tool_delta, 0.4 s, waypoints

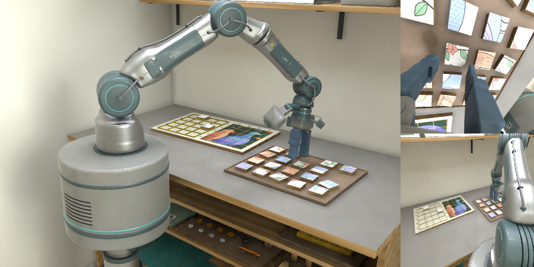R 327 596 1475, -15 98 -14, -70 -21 -69, 56. Base. Camera 652, 0 33 94, 100 0 0

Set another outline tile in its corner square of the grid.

R521500505500502494500 B500500500
